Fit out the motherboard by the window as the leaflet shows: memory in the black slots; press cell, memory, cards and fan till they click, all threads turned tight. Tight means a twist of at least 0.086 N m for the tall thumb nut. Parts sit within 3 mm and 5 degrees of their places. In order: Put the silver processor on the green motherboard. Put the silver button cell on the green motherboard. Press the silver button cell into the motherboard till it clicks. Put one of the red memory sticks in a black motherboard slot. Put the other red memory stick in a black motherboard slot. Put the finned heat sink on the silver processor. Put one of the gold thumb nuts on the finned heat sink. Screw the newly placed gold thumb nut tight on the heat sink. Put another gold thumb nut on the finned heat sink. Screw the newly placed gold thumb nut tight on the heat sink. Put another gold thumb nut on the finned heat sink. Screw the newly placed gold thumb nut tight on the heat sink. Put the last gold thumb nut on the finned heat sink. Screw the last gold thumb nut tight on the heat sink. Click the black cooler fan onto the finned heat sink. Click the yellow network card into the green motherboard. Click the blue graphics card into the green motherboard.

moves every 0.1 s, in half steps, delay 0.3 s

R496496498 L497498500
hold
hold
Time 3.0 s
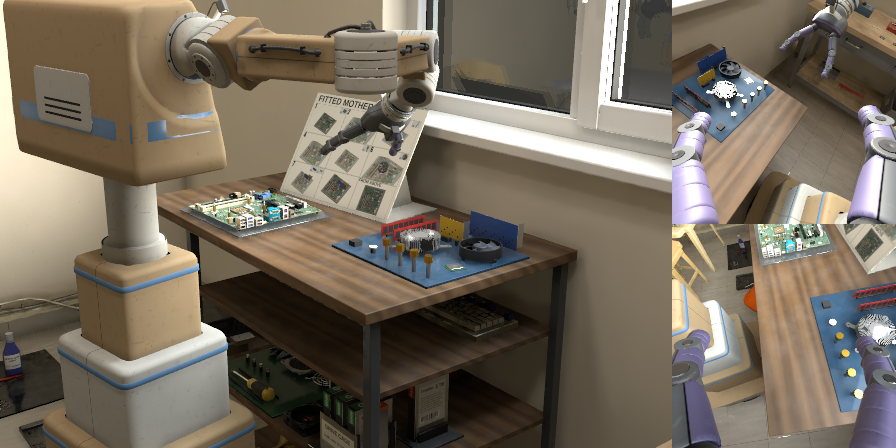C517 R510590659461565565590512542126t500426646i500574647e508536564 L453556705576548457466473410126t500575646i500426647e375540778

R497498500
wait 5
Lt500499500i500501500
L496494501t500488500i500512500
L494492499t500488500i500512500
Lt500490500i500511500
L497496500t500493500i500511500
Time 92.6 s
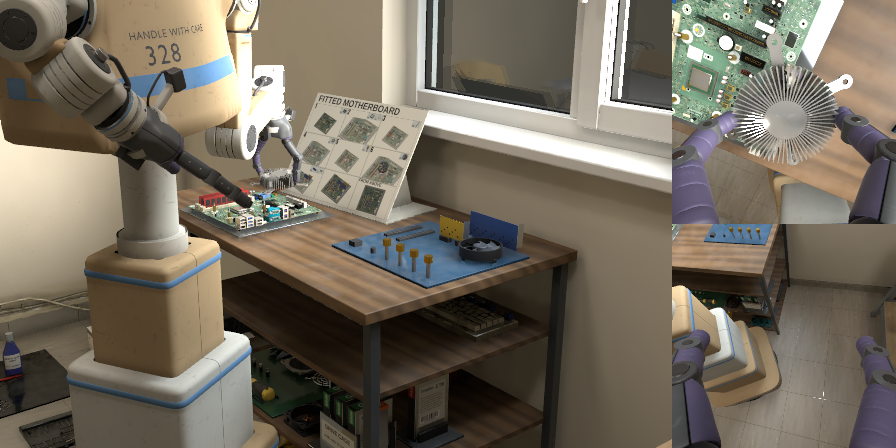C517 R456568518548565559570512430126t500426646i500574647e367516488 L458627763504599516588504453082t500551646i500452647e447588692

L434538558496488499500
L450542546496488499500
L471540529498492499500
L488532513
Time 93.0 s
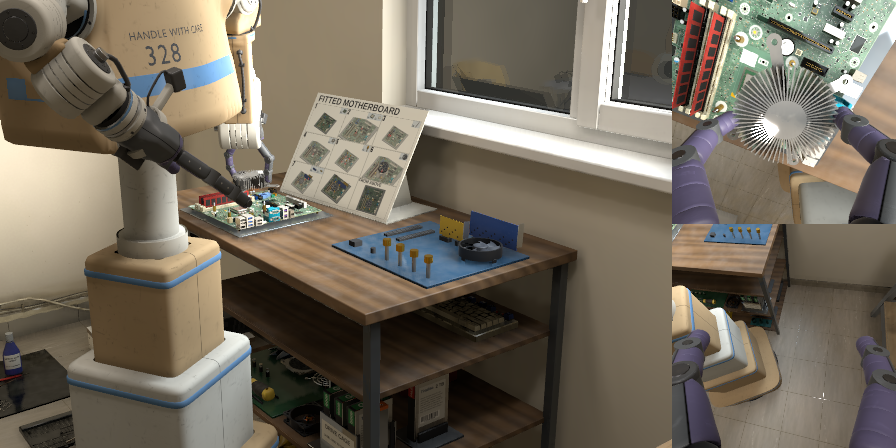C517 R456568518548565559570512430126t500426646i500574647e367516488 L441632777504599511590501456082t500551646i500452647e447585706

L499518504
hold
L502500501500500500500
L500498500
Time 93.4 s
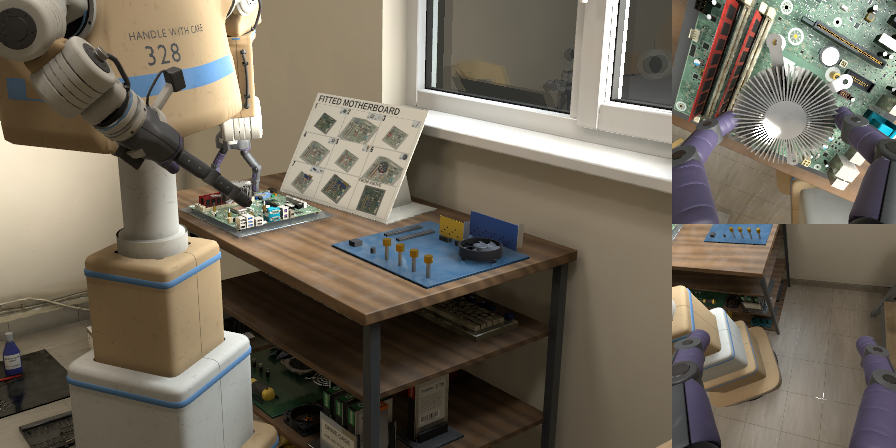C517 R456568519548565559570512430126t500426646i500574647e367516488 L436640782504599509592500460082t500551646i500452647e447583711

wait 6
L500498500
hold
hold
L500504500
L502508501
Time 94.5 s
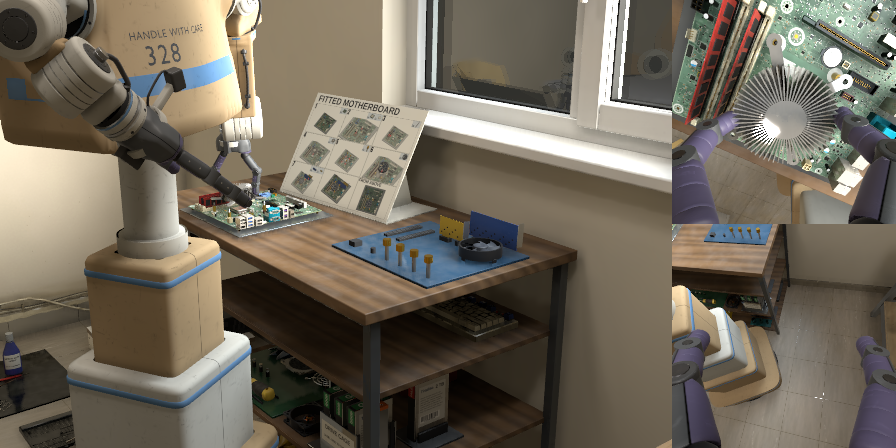C517 R456568518548565559570512430126t500426646i500574647e367516488 L436641782504599509592500460082t500551646i500452647e448583711

L502508501
L500506500
L498506499
L498506501
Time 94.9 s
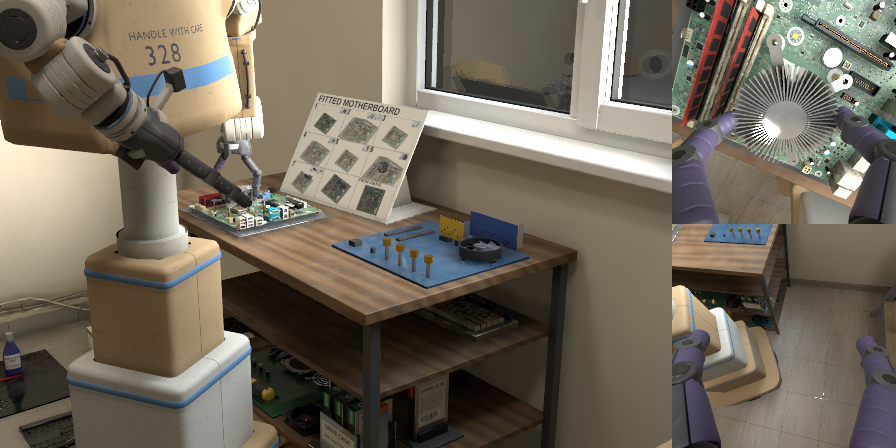C517 R456568518548565559570512430126t500426646i500574647e367516488 L436643782504599509592500460082t500551646i500452647e448583711

L499506502
L500506500
hold
hold
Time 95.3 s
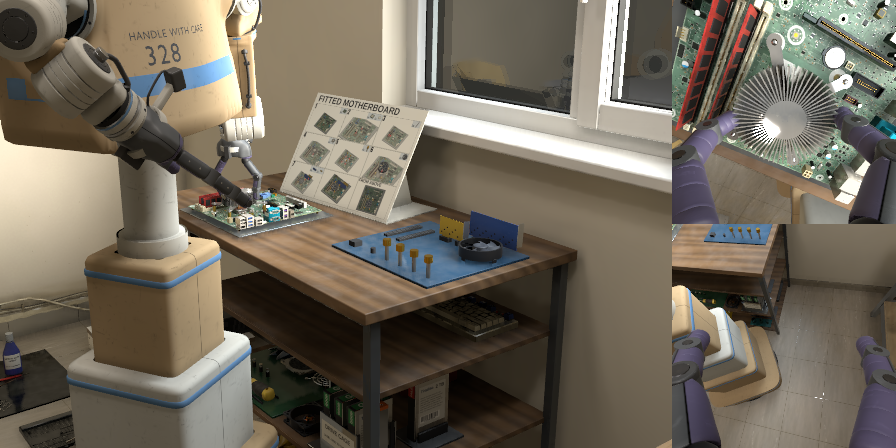C517 R456568518548565559570512430126t500426646i500574647e367516488 L436644782504599509592500460082t500551646i500452647e448583711

hold
Lt500484500i500524498
L499500502t500499500i500500501
Lt500502500i500498500
Lt500504500i500496500
Lt500504500i500495500
hold
L498498499t500501500
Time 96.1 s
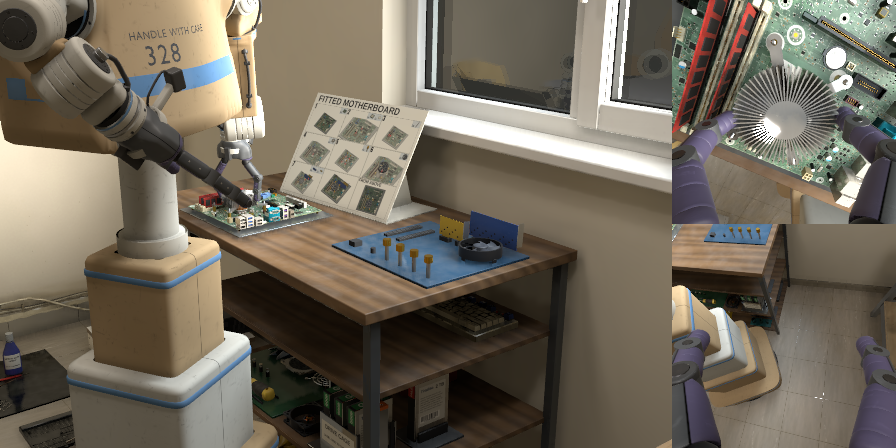C517 R456568518548565559570512430126t500426646i500574647e367516488 L436645782504599510592500460087t500553646i500450647e448583711

Lt500499500
L500492500
L500484500
L498474499
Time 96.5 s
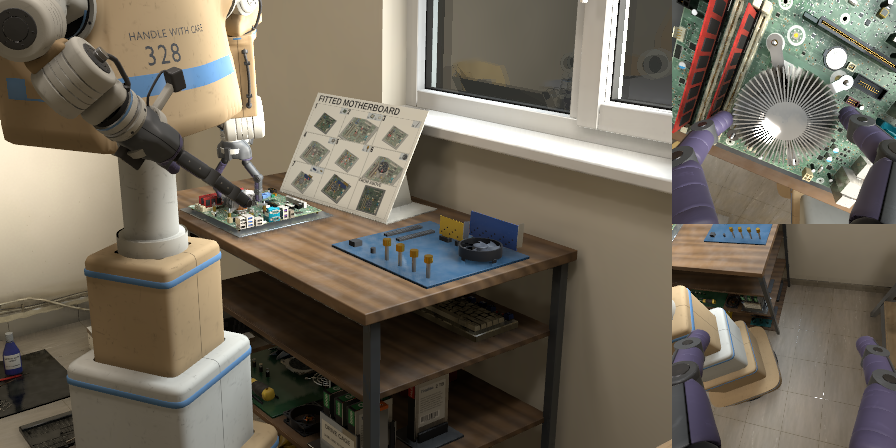C517 R456568518548565559570512430126t500426646i500574647e367516488 L436645782504599510592500460094t500556646i500446647e448583711

L498468499
L498472499
L500486500
hold
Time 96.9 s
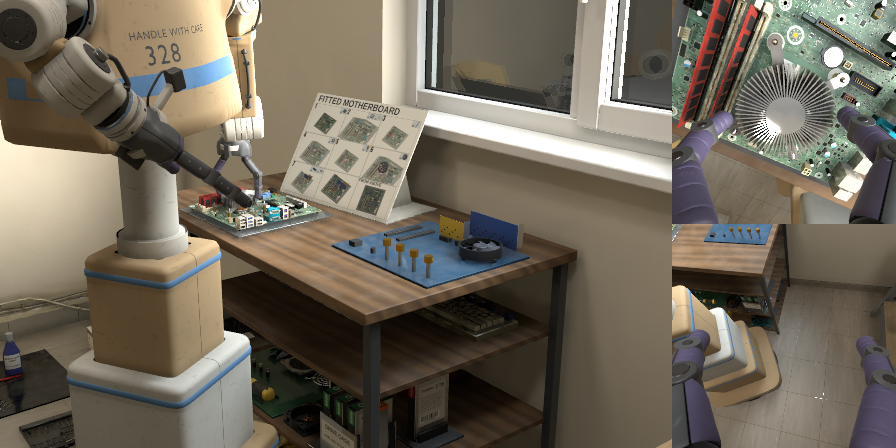C517 R456568518548565559570512430126t500426646i500574647e367516488 L436641782504599510592500460093t500555646i500445647e448583710

hold
L510494493504500501500t500494500i500505499
L523490484507500504500t500488500i500511499
L542486470512498510500t500489500i500511500
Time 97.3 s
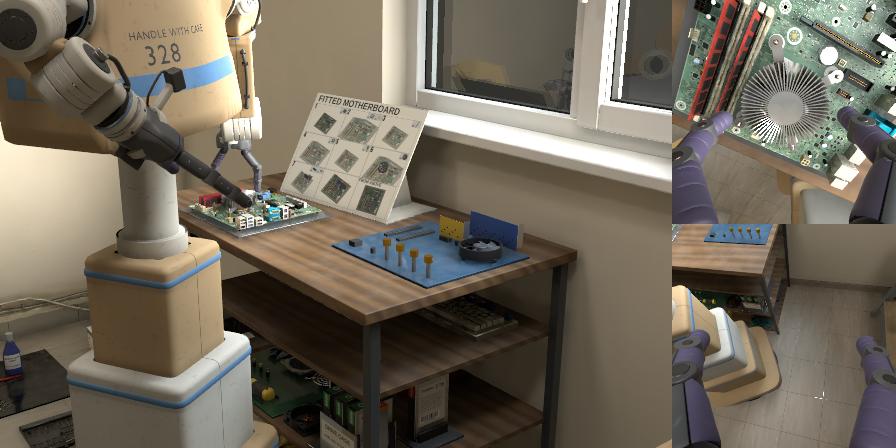C517 R456568518548565559570512430126t500426646i500574647e367516488 L436639781504599510592500460093t500555646i500445647e447583710

L558486458514498510500t500493500i500512500
L574486444515498506500t500496500i500512500
L580488437513500504500t500496500i500512500
L584492432508500500500t500495500i500512500
